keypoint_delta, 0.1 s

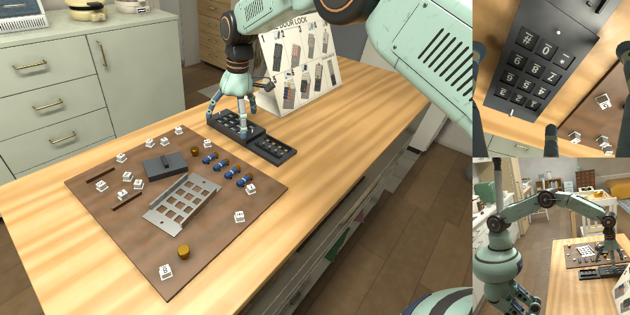R 14 410 683, 0 100 0, -70 0 -72, 142, tips 0 -82 147, 71 41 147, -71 41 147. Base. Camera 467, 3 63 78, 100 -4 0

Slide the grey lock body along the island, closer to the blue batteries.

R501501500i500500500m500500500 B500500500
